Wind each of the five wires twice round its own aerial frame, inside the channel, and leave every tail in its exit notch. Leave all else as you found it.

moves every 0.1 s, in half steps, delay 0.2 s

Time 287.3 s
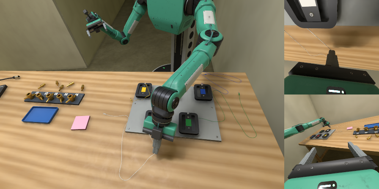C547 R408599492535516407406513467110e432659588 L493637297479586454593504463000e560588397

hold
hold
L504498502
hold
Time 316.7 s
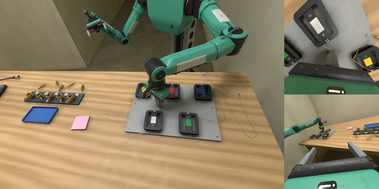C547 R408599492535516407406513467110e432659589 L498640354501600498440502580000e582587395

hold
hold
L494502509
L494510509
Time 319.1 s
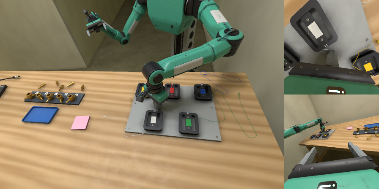C547 R408599492535516407406513467110e431659589 L497643353501600498439502579008e579588395

hold
L501502504501480502500
L497508507501446502500
L496510508501424502500
L494510506498418501500
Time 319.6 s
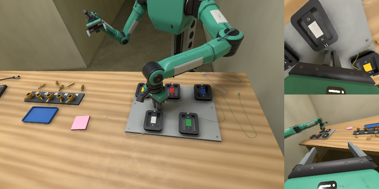C547 R408599492535516407406513467110e431659589 L497643353501600499435501576007e580588395

R499500498 L495510503498416501500
L496510501498418501500
L491512501500436500500
L485512503500466500500
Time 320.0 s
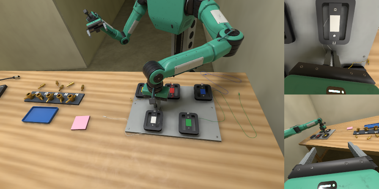C547 R408599492535516407406513467110e432659589 L497643354500600499403501526007e580589395

R500500500 L474512505498484501500
L464512507498488501500
R498500501 L458512513498486501500
L458512516499486503500
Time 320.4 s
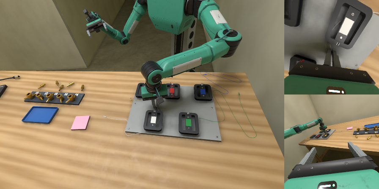C547 R409598492535516407406513467110e431659588 L495643354501600499400501495006e577590395

L456512517499488503500
L457512519499488503500
L456512520502488503500
L455512523502488503500
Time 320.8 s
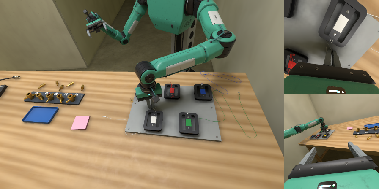C547 R408599492534516407406513467110e431659588 L489643355502600498401501484006e571590396

L451512523501490504500
L447512526502490503500
L447512528501490502500
L450512526502490503500
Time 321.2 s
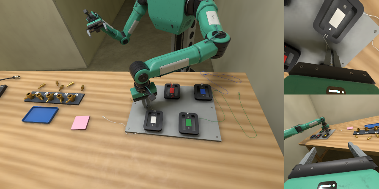C547 R409598492535516408406513467110e431659588 L483643356501600498404501473007e566590396

L447514528503490505500
L439514531503490505500
L430514535503492508500
L421514541504492509500
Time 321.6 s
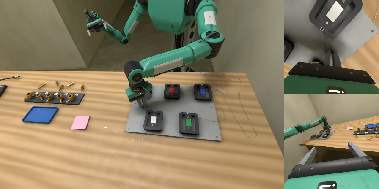C547 R409598492535516408406513467110e431659588 L479643357503600498407502463008e560589397

L417514546505492511500
L499500503500502500500
R493502504 L514498503
L498500508
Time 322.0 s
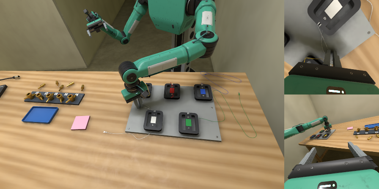C547 R409598491535516408406513467110e431659588 L474643357505600496411503454009e553589399

R509496499 L493500512
R508498497 L499500510
R503498498 L502500506
hold
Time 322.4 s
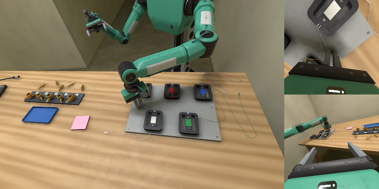C547 R408599492534516407406513467110e431659589 L476642356507600495410504457008e556588398

hold
L501502504504500507500
L499504503509500513500
R501500502 L492506503508498512500
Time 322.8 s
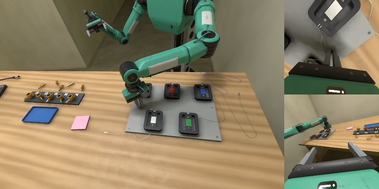C547 R408599492535516408406513467110e431659589 L476643356506600496410503457008e557589398

R499500503 L482506505503496505500
L473506506501496502500
L465506509501494502500
R498502501 L458506513501494502500
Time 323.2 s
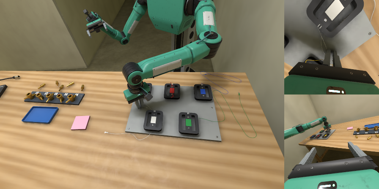C547 R409598492535516408406513467110e431659588 L476643356499600500411500455009e559590398

R498500504 L450506519501494504500
R494502506 L442506524502494506500
L436506531503494508500
L431506537504494509500
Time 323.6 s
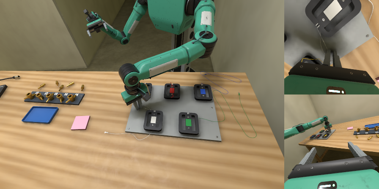C547 R409598491535516408406513467110e431659588 L474643355502600500414502450009e553589399

L435506539503494508500
R499498503 L466506521502492506500
R507496500500500500500 L506498498500500500500
R509496496 L513496494500500500500
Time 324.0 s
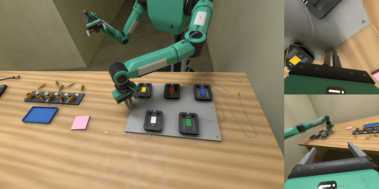C547 R407599493534515407406514468110e432659590 L461643360501600500415501447008e544589402

L511496495
R502498499 L504498499
R499498503 L499498503
L498498504
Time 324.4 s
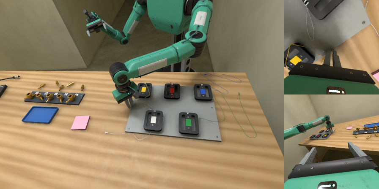C547 R408599492534516407406514468110e431659589 L463643358501600500415501447008e546589402

R499498506 L498500504
L498502504499498503500
R501500502 L496504505
L488504508500496500500
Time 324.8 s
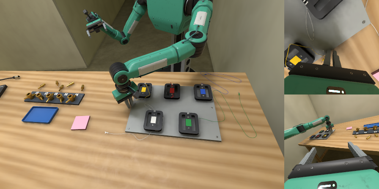C547 R408599492534515407406514468110e431659589 L463643359501600500415501447008e545589402

L483506511500494500500
R500500500 L480506513501494502500
L481506515501496502500
L484508513501496502500
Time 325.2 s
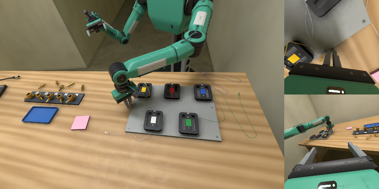C547 R408599492534516407406514468110e432659589 L462643359500600499417500444008e544589402

L492506506
R504496502 L494504506
L496506505500498500500
L496506505500496500500
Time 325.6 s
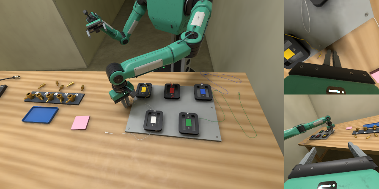C547 R407599492534516407406514468110e432659589 L458645361500600500419500442008e541590403

L490504507498494501500
L483504511498494501500
L477506516500492500500
L469506518501490502500
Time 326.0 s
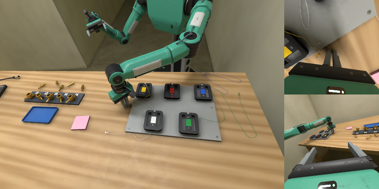C547 R408599493534516407406514468110e432659589 L456646362500600500420500439008e540590404

L467506519501490502500
R500500500 L470506520500492500500
L468506521500492500500
L472506519501490502500
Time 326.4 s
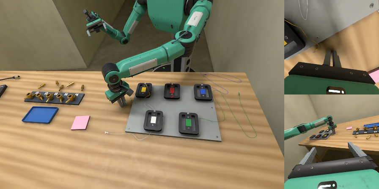C547 R408599493534516407406514468110e432659589 L452646364500600500425500434008e534590407

L472506519501490502500
L475506517500490500500
R500498500 L478506514500492500500
L484506513
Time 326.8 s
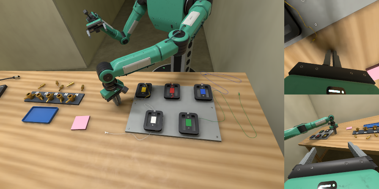C547 R408599493534516407406514468110e432659590 L445646367500600500430500429008e528590411

R501498502 L493504507
L498502504500498500500
L498502504500498500492
hold
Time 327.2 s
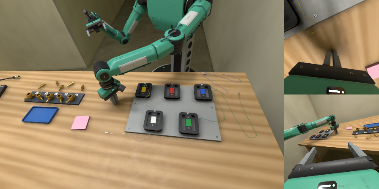C547 R408599493534515407406514468110e431659589 L442646369500600500432500426008e524589413

L502502503
hold
hold
hold
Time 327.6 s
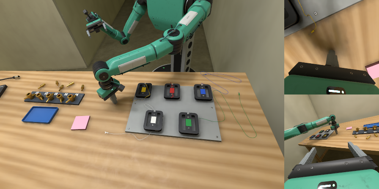C547 R408599493534515407406514468110e431659590 L441646369500600500433500426000e523589414

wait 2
L504478502500500500514
L506456501
L506442501
L506446501
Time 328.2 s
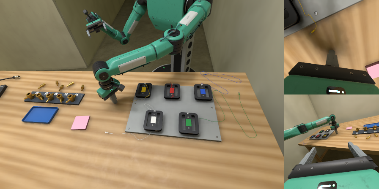C547 R408599493534516407406514468110e431659590 L441645370500600500433500426003e523589413

L503466501
hold
hold
hold
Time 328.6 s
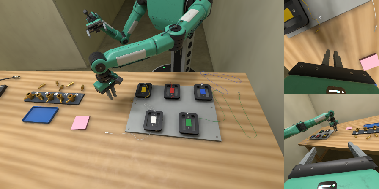C547 R408599493534515407406514468110e431659590 L441634369500600500433500426014e524583413

hold
hold
L506498501
hold
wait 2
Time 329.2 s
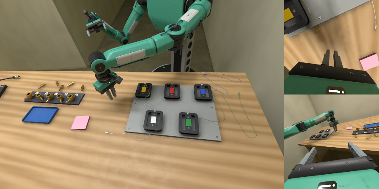C547 R408599493534515407406514468110e431659590 L441634369500600500433500426014e524583413

L538470492
L573446480500498500500
L597454469
L604480469501498502500
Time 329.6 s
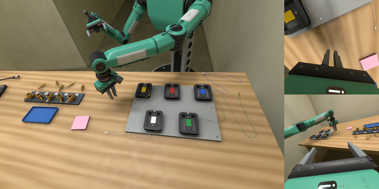C547 R407599493534515407406514468110e432659590 L444632369500600500433500426014e528583410

L606498468
L606504468502498499500
L588506473
L564510481500498500500
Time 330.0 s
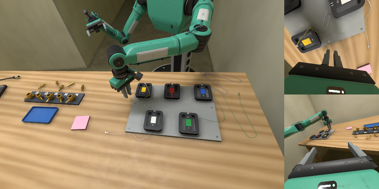C547 R408599493534515407406514468110e432659590 L466627362499600500434499425014e551582399

L541510489500498500500
L526508495
L512506499
hold
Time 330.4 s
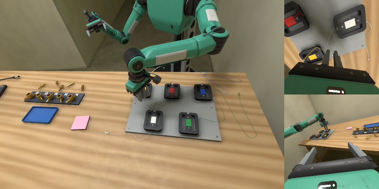C547 R408599492534516407406514468110e431659590 L481629357499600500435499424014e565584396

L503500501
hold
hold
hold
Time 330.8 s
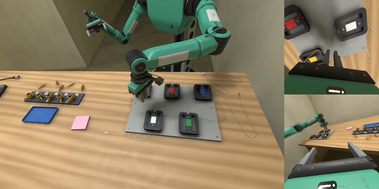C547 R408599492534516407406514468110e431659590 L482630357500600500435500424014e566585396

hold
hold
L498498501
L497498502
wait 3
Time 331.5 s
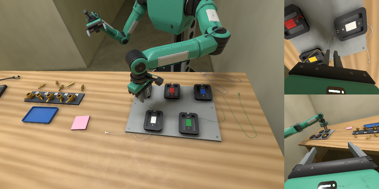C547 R408599492534516407406514468110e431659590 L482630357500600500435500424014e566585396

L517502496500510500496
L529506490500522500500
L534510487500528500500
L530514487500528500500
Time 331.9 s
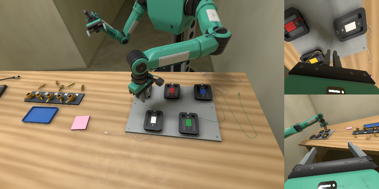C547 R408599493534516407406514468110e431659590 L484631356500600500431500428010e567585396

L527524489500524500500
L522532493500518500500
L512532497500510500500
L504526499
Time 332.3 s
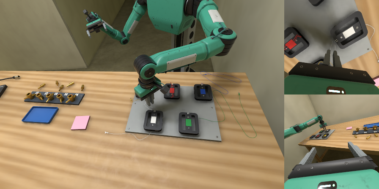C547 R408599493534516407406514468110e431659590 L490635353500600500418500443010e572587395

L501520502
L501516502
L501514502
L501512502
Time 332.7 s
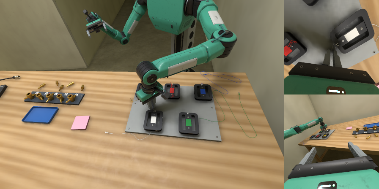C547 R408599492534516407406514468110e431659590 L491641353500600500417500445010e573589395

L501508502
hold
L501508502500500500490
hold
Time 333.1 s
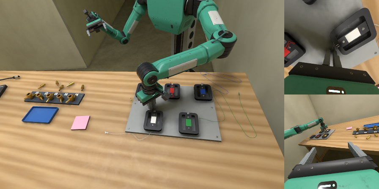C547 R408599493534515407406514468110e432659590 L491643353500600500417499445009e574590395

hold
hold
hold
hold
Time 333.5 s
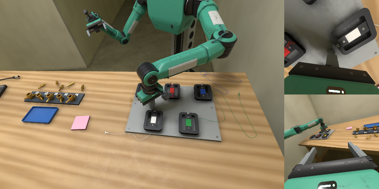C547 R408599493534515407406514468110e432659590 L491643353500600500417499445000e574590395

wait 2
L496498512500482500500
L493490522500464500500
L489488524500454500500
L490490521500448500500
L488494518501444502500
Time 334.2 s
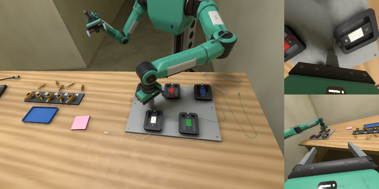C547 R408599492534516407406514468110e431659590 L490642355500600500425500434000e574590395

L485498517501444502500
L482498517500446500500
L480496513500446500500
L479496509500446500500
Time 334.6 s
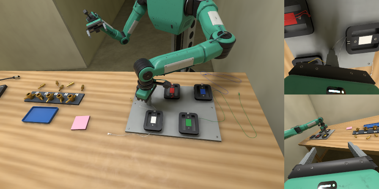C547 R408599492534516407406514468110e431659590 L487641359499600500458500409000e572591396

L480498506500446500500
L477498506500444500500
L474498505500444500500
L474498505498446501500
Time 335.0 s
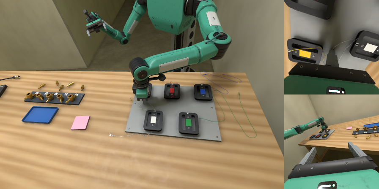C547 R408599492534516407406514468110e431659590 L482641360500600500498500400000e568591396

L473498503498446501500
L472498502500446500500
L469496501500446500500
L468496495500446500500
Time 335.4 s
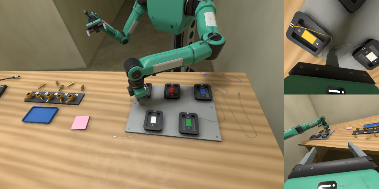C547 R408599492534516407406514468110e431659590 L476641361500600500540500408000e562591397

L466498492500446500500
L465498487498452501500
L464498483498462501500
L472498487500476500500
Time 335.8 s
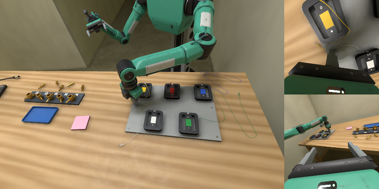C547 R408599493534516407406514468110e431659590 L469641360500600500574500432000e553591399

L483500492500488500500
L495498496498494501500
hold
hold
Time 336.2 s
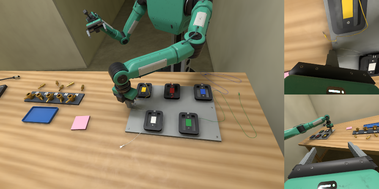C547 R408599493534516407406514468110e431659590 L462641357500600500586500449000e543590403

hold
hold
hold
hold
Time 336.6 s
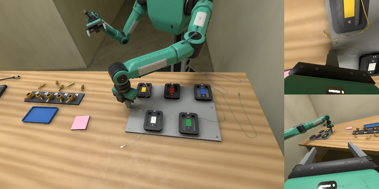C547 R408599493534516407406514468110e431659590 L462641356500600500586500450000e544590402

L498502501
L497504502500500500512
hold
L501500502
hold
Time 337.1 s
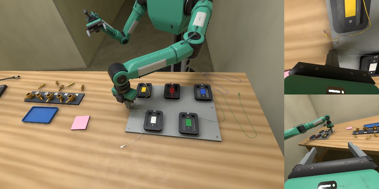C547 R408599493534516407406514468110e431659590 L462642356500600500586500450008e543590403

L503496501
L501480502
L502466503
L502474503
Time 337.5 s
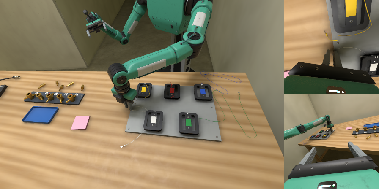C547 R408599492534516407406514468110e431659590 L462642356500600500586500450012e543590403

hold
hold
hold
hold
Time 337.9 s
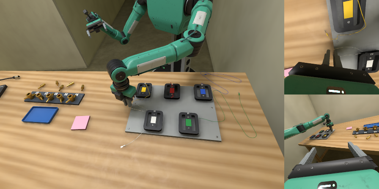C547 R408599493534516407406514468110e431659590 L462638357500600500586500450012e543588403

L509482503500538500500
L518470505500574500500
L524474508500586500500
L527490511500586500500
L526498509500586500500
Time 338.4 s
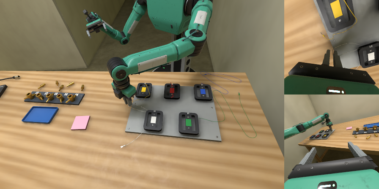C547 R408599493534515407406514468110e431659590 L463635357500600500569500428012e545587402

L524502508500584500500
L516502506500570500500
L509502503500554500500
L504500502500536500500
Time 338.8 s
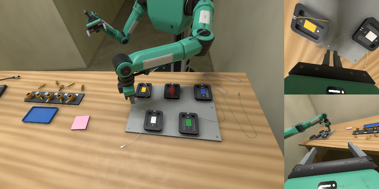C547 R408599493534516407406514468110e431659590 L468634359500600500511500401012e552587399

L503500501500520500500
L503498501500510500500
L503498501500506500500
L501498502500502500500
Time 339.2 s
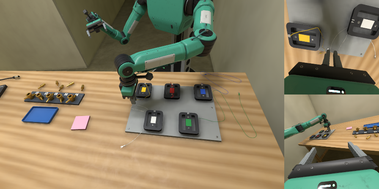C547 R408599493534516407406514468110e431659590 L469635359500600500481500402012e554587399

hold
hold
hold
L514508503500510500500
L525518505500518500500
